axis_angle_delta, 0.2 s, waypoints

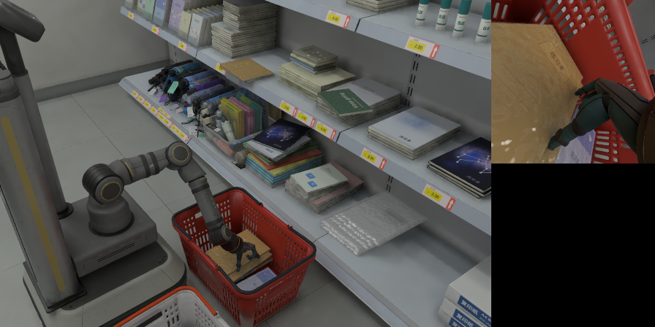R 461 -235 113, 1 -20 -98, 100 3 1, 61, tips 12 -11 103, 13 89 104, 5 36 63. Base. Camera -280 -1179 1378, 51 66 -56, 79 -61 0

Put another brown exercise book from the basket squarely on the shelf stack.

position: 0.0 0.3 1.8; rotation: 0.53 0.32 -0.78 0.1; gripper: 6.0; thumb: 0.1 0.0 0.0; index: 0.0 0.0 0.0; middle: 0.0 0.0 0.0
base: 0.0 0.0 0.0
